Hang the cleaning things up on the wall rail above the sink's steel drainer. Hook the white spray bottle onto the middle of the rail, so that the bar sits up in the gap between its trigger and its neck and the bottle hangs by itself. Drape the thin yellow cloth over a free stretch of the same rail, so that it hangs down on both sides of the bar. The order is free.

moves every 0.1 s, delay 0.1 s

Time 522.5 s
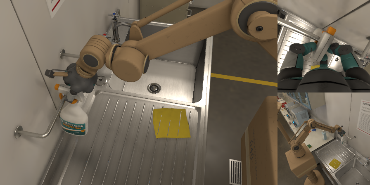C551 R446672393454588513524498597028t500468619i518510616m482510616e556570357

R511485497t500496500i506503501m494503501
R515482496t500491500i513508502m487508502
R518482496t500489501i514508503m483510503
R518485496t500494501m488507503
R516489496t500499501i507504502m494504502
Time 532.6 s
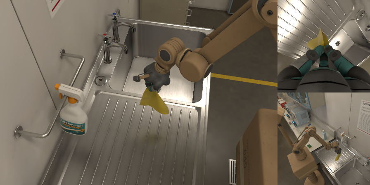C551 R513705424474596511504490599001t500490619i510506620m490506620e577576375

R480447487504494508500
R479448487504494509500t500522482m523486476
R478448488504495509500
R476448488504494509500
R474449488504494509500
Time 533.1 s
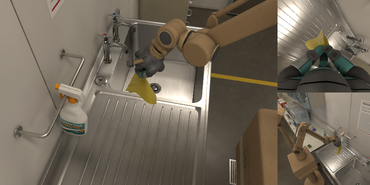C551 R502674417458590514496483598001t500490619i510506620m490506620e589562361

R472451489505494509500i476486475
R471453491505494509500
R469455492504494510500
R468459494504494510500
R468463496504494509500m524486476
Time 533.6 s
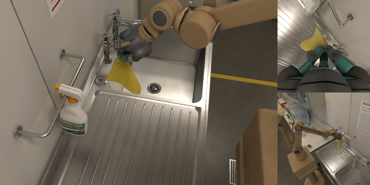C551 R487649412443581515489474596001t500490619i510506620m490506620e596557353

R469470499504495508500
R472477501504495507500
R479484502503496506500
R487490501502498504500
R494495500
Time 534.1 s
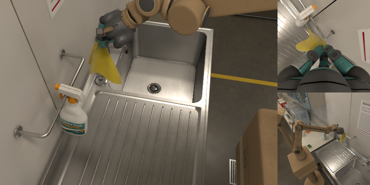C551 R472635412433572515484466593001t500490619i510506620m491505620e594557352

hold
R500500500
hold
hold
hold
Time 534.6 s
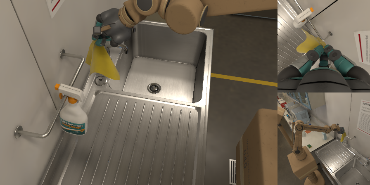C551 R470634412431571515484465592001t500490619i510506620m491505620e594557352

hold
hold
hold
hold
hold
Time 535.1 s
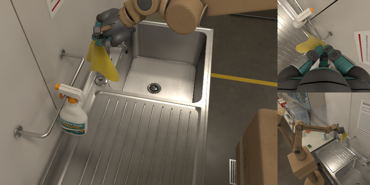C551 R470634412431571515484465592001t500490619i510506620m491505620e594557352

hold
hold
hold
hold
hold
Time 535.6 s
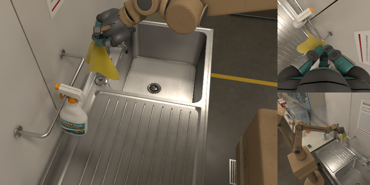C551 R470634412431571515484465592001t500490619i510506620m491505620e594557352

hold
hold
hold
hold
hold
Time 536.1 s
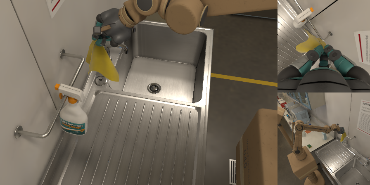C551 R470634412431571515484465592001t500490619i510506620m491505620e594557352

hold
hold
hold
hold
hold
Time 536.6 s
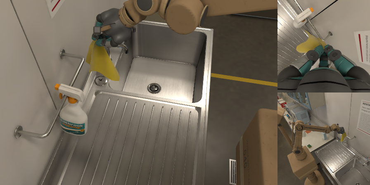C551 R470634412431571515484465592001t500490619i510506620m491505620e594557352

hold
R493496501500502500500
R483492503500504500500
R473489504500508500500
R467488506500511501500
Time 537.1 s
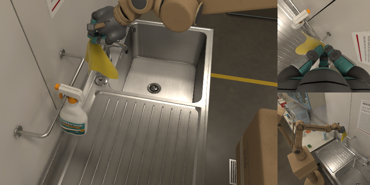C551 R466632413432571518488465593001t500490619i510506620m491505620e592558353

R465489506500513501500
R466491506501513500500
R467492505501513500500
R468494506500513501500
R470496505500512501500
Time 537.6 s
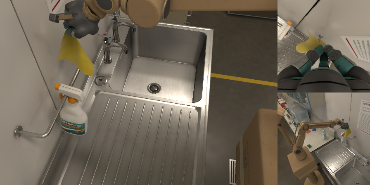C551 R448627416438571533510465593001t500490619i510506620m491505620e580565354

R472498505501511501500
R474499505501508500500
R476501505500505500500
R479505504
R483508503
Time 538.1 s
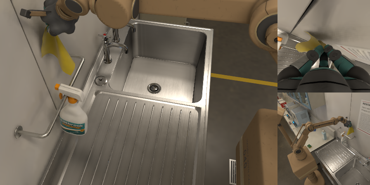C551 R434626419444571542523465591001t500490619i510506620m491505620e566576357

R490512502
R496516501
R500519500
R501520500
R501517500
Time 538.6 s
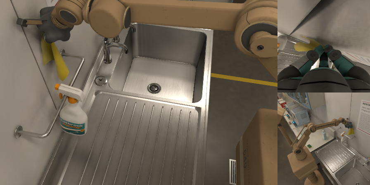C551 R429635420443571542524465591001t500490619i510506620m491505620e561582358

R500513500
R501507500
hold
hold
hold
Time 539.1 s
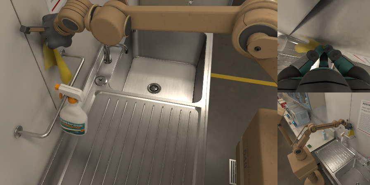C551 R429640420443571542524465591001t500490619i510506620m491505620e560583359

hold
hold
hold
hold
hold
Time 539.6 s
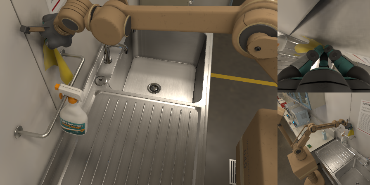C551 R429640420443571542524465591001t500490619i510506620m491505620e560583359

R500506500
R501513500500499500500
R502520500500497500500
R503525500500495500500
R505527499500493500500
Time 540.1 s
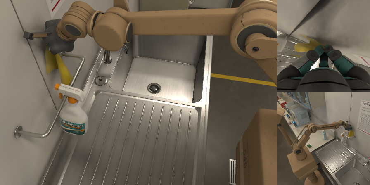C551 R430646420442571541521465591001t500490619i510506620m491505620e560583359

R507527498500492500500
R511524498500491500500
R514521498500491500500
R518517497500493500500
R521512496500495499500
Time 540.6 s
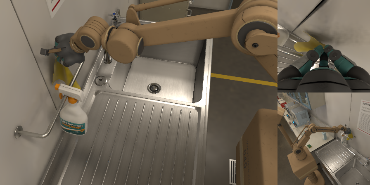C551 R435659419436570532507464593001t500490619i510506620m491505620e561583361

R522507495500497499500
R523503495
R523502495
R523503495
R521507496
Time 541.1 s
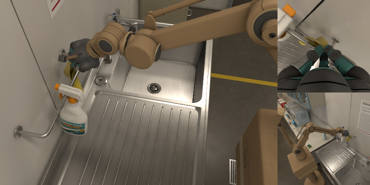C551 R447663416435570530504464593001t500490619i510506620m491505620e567577361

R520510496
R517514497
R514517497
R510520498
R507520499
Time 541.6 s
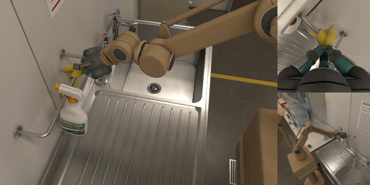C551 R456670414435570530504464593001t500490619i510506620m491505620e569574360

R503517499
R501513500
R500507500
hold
hold
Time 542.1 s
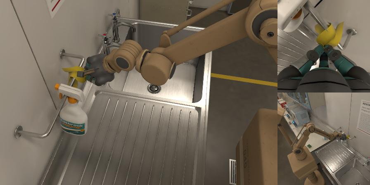C551 R457677414435570530504464593001t500490619i510506620m491505620e567577362

hold
hold
hold
hold
hold
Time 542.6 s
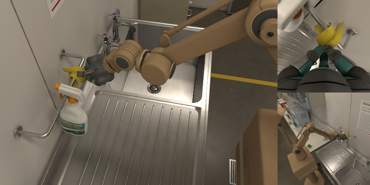C551 R457677414436571530504464593001t500490619i510506620m491505620e567577362

R501500500t500521482
R501501500t500516488i482490484m516491486
R500502500t500500496i497498494m501499495
R500503500t500484500i516509499m483510500
R500503500t500476501i520512500m480512500
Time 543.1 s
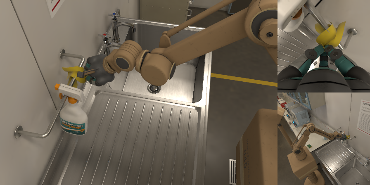C551 R457677414436570530504464593003t500489619i511506620m490506620e566578362

R501502500t500477501i522513501m478513501
R504500499i513508500m487508500
R508498498t500494500i506504500m494504500
R514495497i502501500
R519493496
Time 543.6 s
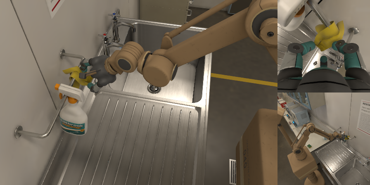C551 R459678413436570530504464593049t500465620i530517619m470517619e567577362

R523490495
R526489495
R528487494
R530484494
R534481493
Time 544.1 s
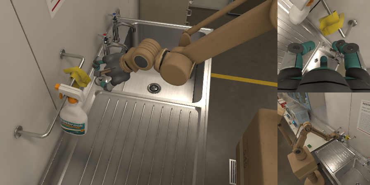C551 R472672411435570530504464593049t500465620i530517619m470517619e575569359

R536480493
R531483494
R522487495
R511493498
hold
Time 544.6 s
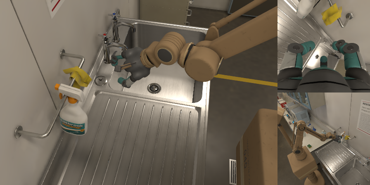C551 R487664407435570530504464593049t500465620i530517619m470517619e589560354

R500500500
hold
hold
hold
hold
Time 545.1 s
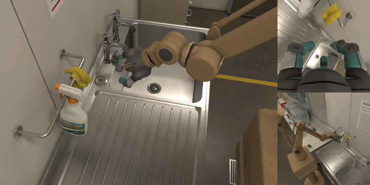C551 R487664407436571530504464593049t500465620i530517619m470517619e590559353

hold
hold
hold
hold
hold
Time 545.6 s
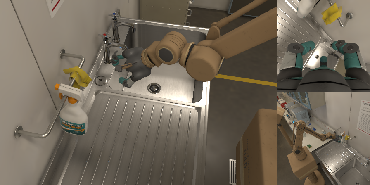C551 R487664407436571530504464593049t500465620i530517619m470517619e590559353

done
